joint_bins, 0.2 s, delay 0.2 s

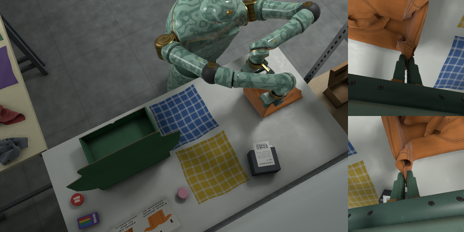R joints 130 -12 -95 39 -118 130 4, 613 41 966, -3 -6 -100, -1 100 -6, 6. L joints 145 23 -98 110 144 -98 115, 472 42 966, 14 -6 -99, 0 -100 6, 6. Torso joints 137. Base. Camera 938 -533 2210, -35 13 -93, 44 89 -5

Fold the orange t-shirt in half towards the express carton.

128 126 128 126 128 129 127 15 128 129 128 128 129 128 128 15 128 128 128 128
